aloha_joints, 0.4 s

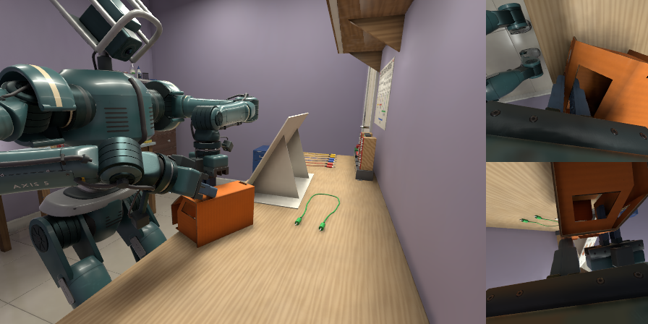R joints 55 65 -63 116 116 -39 130, 444 -117 117, 24 86 -45, -97 24 -6, 0. L joints 89 14 -93 104 -93 85 -24, 381 -18 55, 2 -3 -100, 92 -40 3, 10. Torso joints 370. Base. Camera 719 -582 303, -39 90 -22, 92 40 2
[1.558, 0.249, -1.629, 1.813, -1.618, 1.489, -0.418, 0.09, 0.964, 1.135, -1.101, 2.020, 2.023, -0.674, 2.260, 0.00, 0.370, 0.000, 0.000, 0.000]

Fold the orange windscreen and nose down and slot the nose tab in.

[1.556, 0.251, -1.643, 1.829, -1.697, 1.444, -0.403, 0.05, 0.964, 1.126, -1.113, 2.008, 2.010, -0.684, 2.262, 0.00, 0.369, 0.000, 0.000, 0.000]
